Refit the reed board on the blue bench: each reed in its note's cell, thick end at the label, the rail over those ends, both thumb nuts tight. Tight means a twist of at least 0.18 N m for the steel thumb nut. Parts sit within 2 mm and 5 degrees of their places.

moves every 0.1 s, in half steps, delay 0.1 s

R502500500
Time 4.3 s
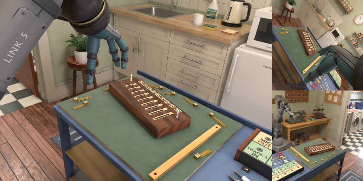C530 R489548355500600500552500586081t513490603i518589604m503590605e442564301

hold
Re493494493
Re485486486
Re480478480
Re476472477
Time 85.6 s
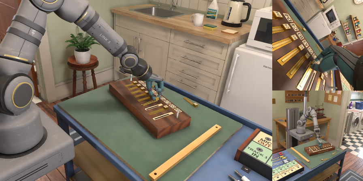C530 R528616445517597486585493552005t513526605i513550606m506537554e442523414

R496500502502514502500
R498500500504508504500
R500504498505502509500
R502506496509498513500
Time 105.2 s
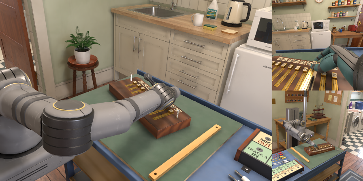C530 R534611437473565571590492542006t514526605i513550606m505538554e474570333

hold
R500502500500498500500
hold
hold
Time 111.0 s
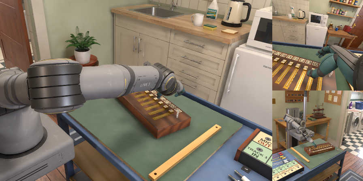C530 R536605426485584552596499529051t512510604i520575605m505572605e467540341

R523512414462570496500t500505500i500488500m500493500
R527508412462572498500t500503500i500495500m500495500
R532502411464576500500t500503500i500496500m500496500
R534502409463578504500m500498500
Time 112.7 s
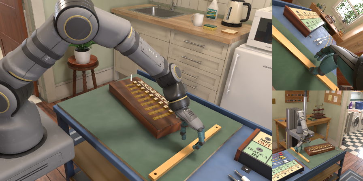C530 R550620386500600500567500426033t513516604i520562606m505562605e471529378

R509526507
R509536509
R507536507
R504530504
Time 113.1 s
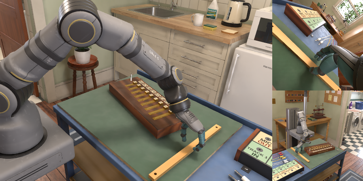C530 R551624387499600500567500425033t513516604i520562606m505562605e473531378

R502522502502500500500
R502512500
hold
hold
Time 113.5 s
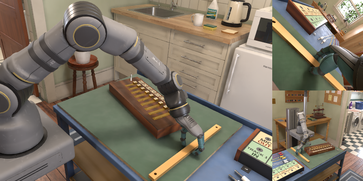C530 R551628387499600500567501426033t513516604i520562606m505562605e475533379

Rt500503500i500496500m500497500
Rt500505500i500494500m500495500
Rt500505500i500493500
Rt500505500i500493499m500495500
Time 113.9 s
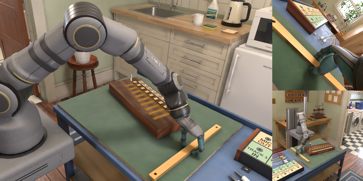C530 R551628387499600500567501426026t513519604i520558606m505558605e475533379

Rt500504500i500493499m500495500
Rt500504500i500496500m500495500
Rt500499500i500499500m500495500
Rt500502499i500498499m500499499
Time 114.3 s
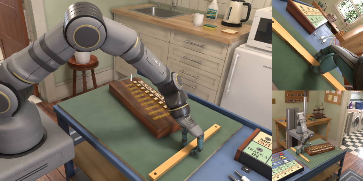C530 R551628387499600500567501426020t513521605i520553606m505553606e475533379

Rt501507499i499496499m500498499
Rt501512497i499495498m500497498
Rt501513497i499494498m500496498
Rm500495498
Ri499493498
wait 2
R500478502
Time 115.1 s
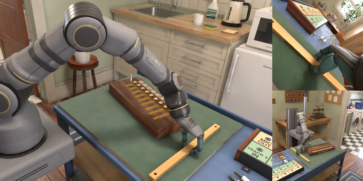C530 R551628387499600500567501426018t513522604i520552605m505553605e475533379

R497456506500496500500
R492424519500488500500
R486404537500476500500
R475398564500462500500
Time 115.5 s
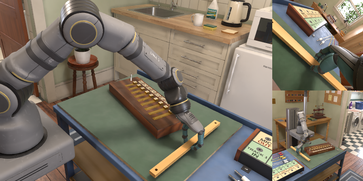C530 R551620389499600500569501428018t513522604i520552605m505553605e471528378

R465406587500448500500e438448495
R457424604500436500500
R452442614500430500500
R451460619500426500500
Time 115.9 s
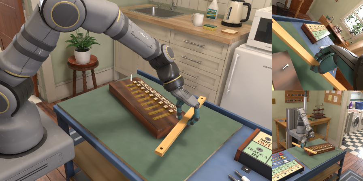C530 R545606403500600500587500451018t513522604i520552605m505553605e461520378

R449474621500426500500
R449486623500424500500
R449496623502424500500
R449504623502424500500
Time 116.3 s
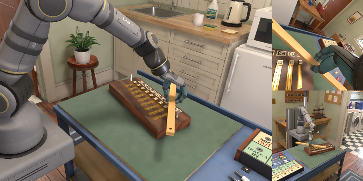C530 R536602422500600500600500491018t513522604i520552605m505553605e456517380

R449510621502424502500e516510500
R451516616502428502500e528516499
R457520604502436500500e534522500
R467524581502450500500
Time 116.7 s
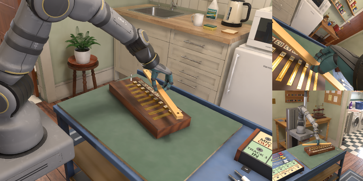C530 R529603440499600500596501529018t513522604i520552605m505553605e458518380

R478524556502466500500
R489518531500480500500
hold
hold
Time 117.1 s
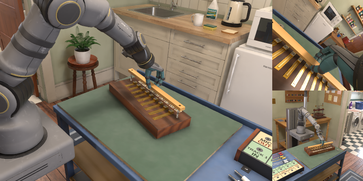C530 R524607451499600500586501550018t513522604i520552605m505553605e462521381

R500500500
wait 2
R500502500502502500500
R500506500502504498500
R500508500502504498500
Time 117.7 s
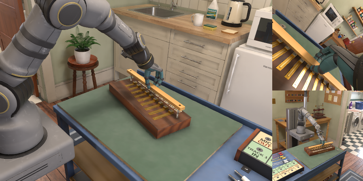C530 R524607452499600500586500551018t513522604i520552605m505553605e463521381

R500510498
R500510500
R502510498
R502510500
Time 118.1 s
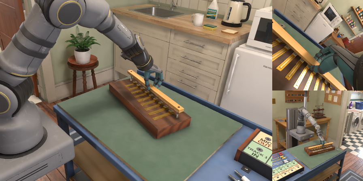C530 R524609452500600501587499550018t513522604i520552605m505553605e462522382

R502510500
R500508500
R500504500
hold
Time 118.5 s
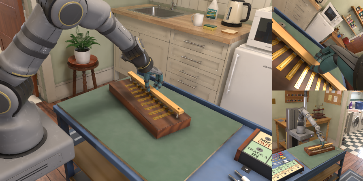C530 R524611452500600501587499550018t513522604i520552605m505553605e463522383

hold
R502504500
R502510500500502500500
R502516500
R500518500
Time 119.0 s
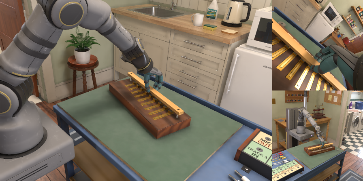C530 R524612452500600501587499550018t513522604i520552605m505553605e463522383

R500516500
R500512500t501509498i499496499m500497499
R500508500t500503500i500498500m500499500
Rt500499500i500501500m500501500
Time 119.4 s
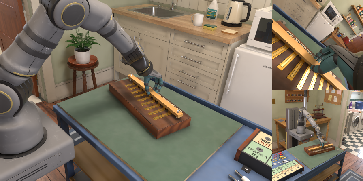C530 R524615452500600501587499549018t513522604i520553605m505553605e464523385

Rt500499500i500501500m500501500
Rt500498500i500502500m500502500
Rt500498500i500502500m500503500
Rt500495500i500507500m500506500
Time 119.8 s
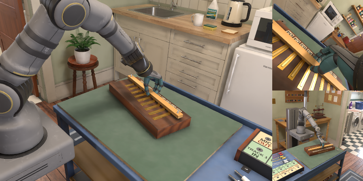C530 R524615452500600501587499549022t512520605i520554606m505555605e464523385

Rt500494500i500509500m500508500
hold
Rm500504500
hold
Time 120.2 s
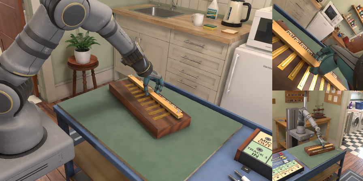C530 R524615452500600501587499549035t512515605i520562606m505562605e464523385

hold
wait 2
R495480506500494500500
R488462517500488500500
R469446541500472500500
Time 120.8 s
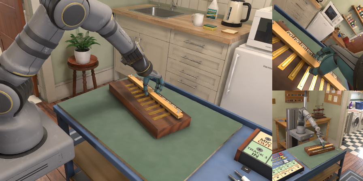C530 R523613453500600501586499551037t512514605i520564606m505564605e463522384

R451446567500456500500
R434454594500440500500e528518483
R422468608500430500500
R417484616500424500500
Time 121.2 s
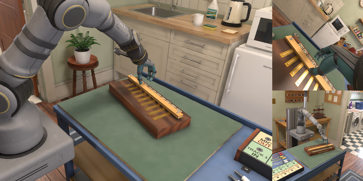C530 R514605466500600500568500574037t512514605i520564606m505564605e466524381

R413498617500422502500
R413516619500422500500
R415532616500424500500
R425552603500432500500
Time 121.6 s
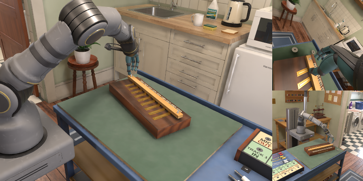C530 R500606485500600500530500595037t512514605i520564606m505564605e476535387

R437568586500442500500e544600561
R458572558502460500500e529580547
R474566533502476500500e519560532
R488542515
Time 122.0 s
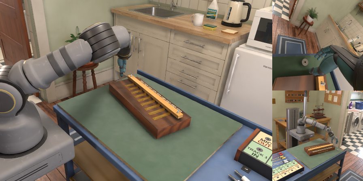C530 R491617496500600500504500600037t512514605i520564606m505564605e482549396

hold
R500506500
hold
hold
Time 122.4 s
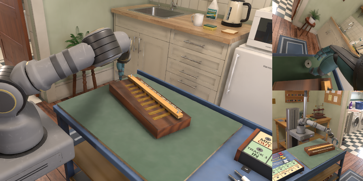C530 R491620497500600500502500600037t512514605i520564606m505564605e482551397

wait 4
R502498498
hold
hold
hold
R492512499
R486526499498498500500
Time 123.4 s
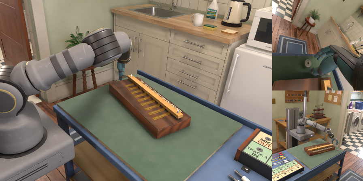C530 R491620497500600500502500600037t512514605i520564606m505564605e482551396

R484534498
R488534499
R494530499500500500500
R498522500
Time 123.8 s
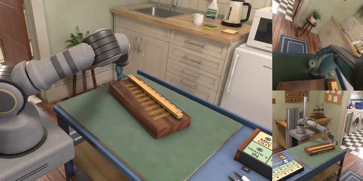C530 R489625497500600499501501600037t512514605i520564606m505564605e482552398

R500512500
hold
hold
R500500500t500505500i500496500m500497500
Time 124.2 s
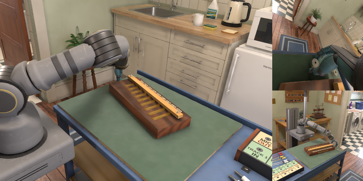C530 R488627497500600499501501600037t512514605i520564606m505564605e482552398

Rt500507500i500494500m500495500
Ri500494500m500495500
Rt500506500i500493500m500495500
Rt500505500i500493500m500495500
Rt500505500i500493500m500495500
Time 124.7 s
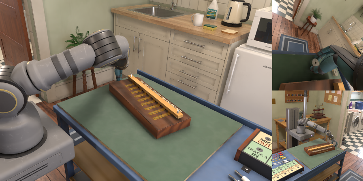C530 R488628497500600499501501600023t512521605i520556606m505558605e482553398

Rt500500499i500499500m500497500
Rt501506499i499497499m500498499
Rt501510497i499495498m500497498
Rt502514497i499493498m500496498
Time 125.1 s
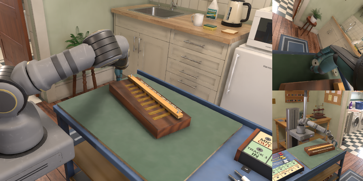C530 R488628497500600499501501600021t512521605i520554606m505556606e482553398

Ri499494498
Ri499493498m500495498
Rt501512497
hold
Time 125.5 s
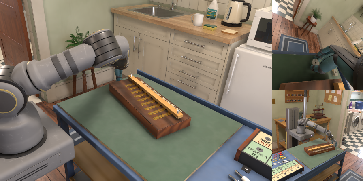C530 R488628497500600499501501600019t513523605i520554606m505556605e482553398

hold
R502480498500496500500
R505460494500492500500
R513432489500478500500
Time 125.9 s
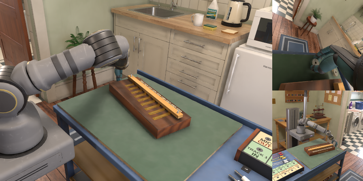C530 R488627497500600499501501600019t513523605i521554606m506556605e482552398

R522414482500460500500
R533404475500440500500
R539408470500426502500
R546418467500416502500
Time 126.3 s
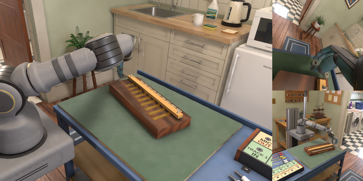C530 R492613494501600499478501597019t513523605i521554606m506556605e485556394

R548434465500412502500
R544460464502414502500
R540486468502420502500
R527514475500440500500
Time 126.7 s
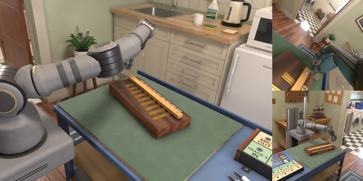C530 R500603489500600500435500576019t513523605i521554606m506556605e483562403

R516532484500462500500
R507530491
hold
R502506498498498500500
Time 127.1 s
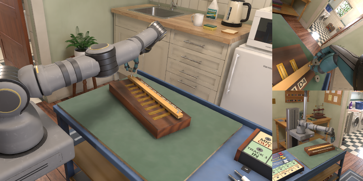C530 R503606486499600500420499561019t513523605i521554606m506556605e480565409

hold
hold
hold
hold
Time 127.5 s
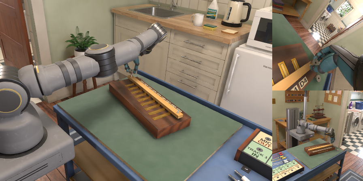C530 R503607486500600499420500560019t513523605i521554606m506556605e480566410

R500500498
R500504498500500498500
R500508498
R500510498
R500510498
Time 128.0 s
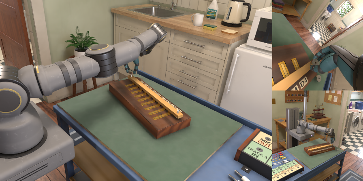C530 R503608486500600500420501560019t513523605i521554606m506556605e480566409

R500510498
R500510500
R500508500
R500506500
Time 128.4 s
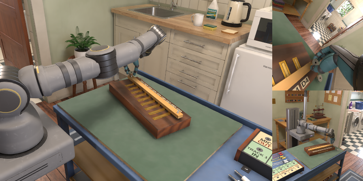C530 R503610486500600499420501560019t513523605i521554606m506556605e480567409

hold
hold
R502500500500536500500t500514496i498492498m500494498e528500445
R500500500502570500500t501517495i498491497m500493498
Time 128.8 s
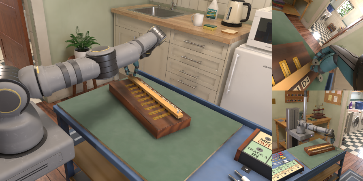C530 R503611486500600500420501560019t513523605i521553606m506556605e481567409

R500500500502604500500t501518494
R500500500502624500500
R500500502502636500500
R500502502502640500500
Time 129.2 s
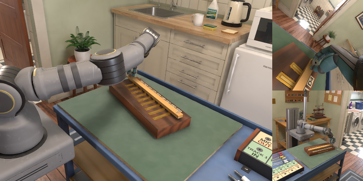C530 R503611486501600499465502594019t512523605i521553606m506555605e486558389

R498504502502638500500
R498506500502638500500
R500504500504640500500
R504500500504642500500
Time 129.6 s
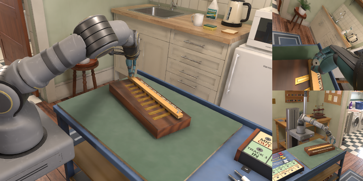C530 R502611486501600498532502595018t510523604i520552605m506556605e477538390

R506498501504646498500t506516496m499490497
R506498501502646498500
R506498501502648496500
R504500500500648498500
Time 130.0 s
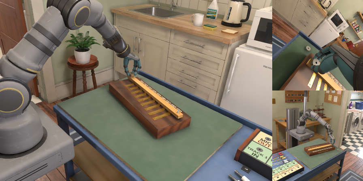C530 R503611486499600500594501534019t513523604i520553605m505555605e459530410

R502500498500644498500t502518495m500493498
R500500498498638500500
R500500498498628500500t502516496i499494499m500495498
R498502498498598500500t501507499i500498500m500498499
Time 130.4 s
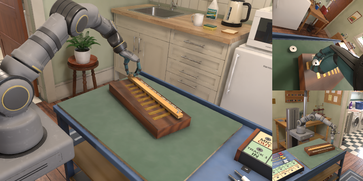C530 R504611486500600501593500464019t512522605i520552605m506555605e457539421

R498502498498560500500t501500500i500501500m500500499
R498502498498528500500t502499500m500500499
R498502498t502498500i500502500m500501500
Rt501497500i500502500m500501500
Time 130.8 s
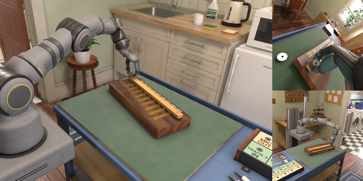C530 R504611486501600500569500428022t512521605i520553606m506557605e455555431

Rt501496500i500505500m500504500
Rt500495499i500510499m500507499
Rt500497500m500505500
Ri499505500
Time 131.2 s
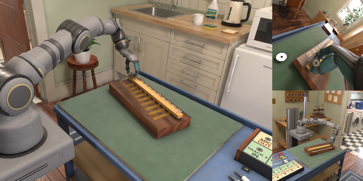C530 R503611486501600500569499427030t513517605i521558605m506560605e455555431

R500500498502498500500
R502498500502472500500e510458477
R500496500500438500500i500499500
R500492498500406500500
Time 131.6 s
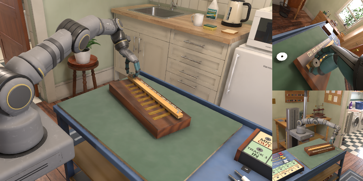C530 R503611486501600500571500429036t512515605i520563605m506563605e455553430

R498494498500382500500
R498496496500366502500e512396405
R496500496500358502500
R496500498500356500500
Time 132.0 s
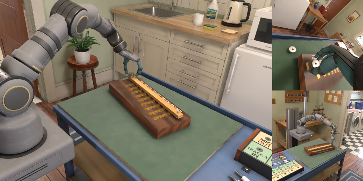C530 R504611487500600500600500491035t512515605i520563605m506563605e458532414

R496500498500356500500
R496502498500356500500e556488407
R498502498500360502500
R500500498502364502500
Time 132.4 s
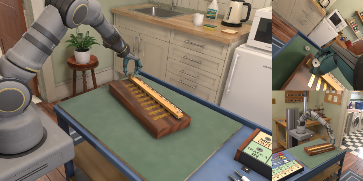C530 R502611486500600498575501566035t512515605i520563605m506563605e465528399

R504496500502364500500
R508492501504364500500t500504500i500498500m500497500
R510490499504360502500t500506500i500495500m500495500
R508494497504360504500t500506500m500495500
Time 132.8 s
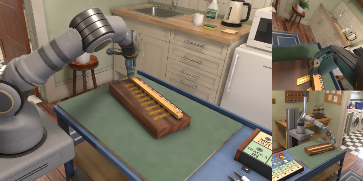C530 R502611486502600498517502599034t512516605i520562605m506562605e480541389

R504498496502364504500t500506500i500495500m500495500
R502502498502370502500t500501500i500495500m500495500
R498504498502394502500i500495500m500494500
R496504498500432502500i500500499m500494500
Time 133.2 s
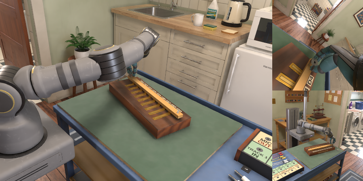C530 R504610486501600500437501578022t513522605i520557606m506555606e484564402

R496502496500468502500t500506499i500498499m500499499
Rt501513497i499496499m500497498
R500502496498514500500t502519495i499492499m499494497
R500502498498550498500t503518495i499491498m499492497e530488429
